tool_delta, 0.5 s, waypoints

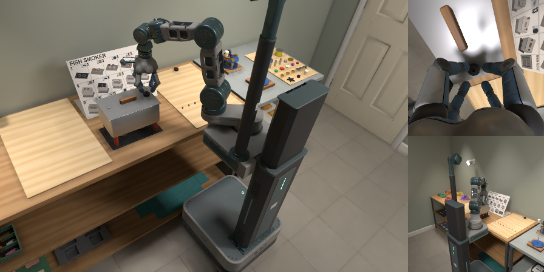R -198 831 1203, 0 100 -2, 50 1 87, 44, tips 0 -32 157, 32 0 157, 0 31 157, -32 0 157. Base. Camera 1063, 6 68 73, 100 -9 0

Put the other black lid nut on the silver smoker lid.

R528582478498502466499t500501501i500500500m500501500r500500500 B500500500
